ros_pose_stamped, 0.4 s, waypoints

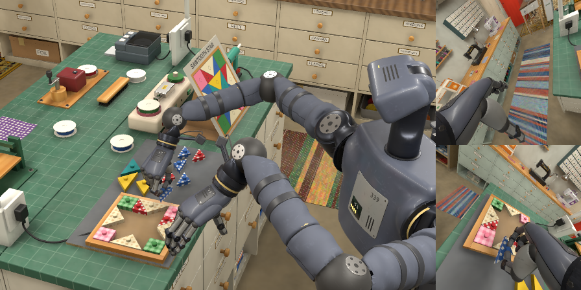R 485 -483 925, -1 0 -100, 78 63 -1, 2, tips 18 34 106, 19 58 108, 7 44 65, -9 41 58, -21 40 52. L 536 -7 1171, 0 0 -100, -100 0 0, 96, tips 15 12 123, 21 -106 124, 4 -106 125, -13 -107 122, -28 -104 102. Camera 851 926 2064, -30 -78 -56, -94 35 1
right_pose: {position: {x: 0.4851, y: -0.4830, z: 0.9252}, orientation: {x: -0.432, y: -0.902, z: 0.002, w: 0.004}}
right_gripper: {position: 0.0018}
right_thumb: {thumb_x: 0.0180, thumb_y: 0.0340, thumb_z: 0.1058}
right_index: {index_x: 0.0194, index_y: 0.0579, index_z: 0.1079}
right_middle: {middle_x: 0.0066, middle_y: 0.0436, middle_z: 0.0648}
right_ring: {ring_x: -0.0094, ring_y: 0.0406, ring_z: 0.0575}
right_little: {little_x: -0.0213, little_y: 0.0403, little_z: 0.0523}
left_pose: {position: {x: 0.5361, y: -0.0072, z: 1.1712}, orientation: {x: -0.707, y: 0.707, z: 0.000, w: 0.000}}
left_gripper: {position: 0.0960}
left_thumb: {thumb_x: 0.0151, thumb_y: 0.0120, thumb_z: 0.1231}
left_index: {index_x: 0.0211, index_y: -0.1057, index_z: 0.1242}
left_middle: {middle_x: 0.0040, middle_y: -0.1062, middle_z: 0.1253}
left_ring: {ring_x: -0.0125, ring_y: -0.1069, ring_z: 0.1216}
left_little: {little_x: -0.0281, little_y: -0.1044, little_z: 0.1022}

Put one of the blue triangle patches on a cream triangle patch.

right_pose: {position: {x: 0.5888, y: -0.4200, z: 0.9244}, orientation: {x: -0.598, y: -0.801, z: 0.002, w: 0.002}}
right_gripper: {position: 0.0005}
right_thumb: {thumb_x: 0.0189, thumb_y: 0.0420, thumb_z: 0.1016}
right_index: {index_x: 0.0199, index_y: 0.0496, index_z: 0.1032}
right_middle: {middle_x: 0.0066, middle_y: 0.0454, middle_z: 0.0625}
right_ring: {ring_x: -0.0104, ring_y: 0.0415, ring_z: 0.0568}
right_little: {little_x: -0.0214, little_y: 0.0416, little_z: 0.0506}
left_pose: {position: {x: 0.5364, y: -0.0070, z: 1.1710}, orientation: {x: -0.707, y: 0.707, z: 0.000, w: 0.000}}
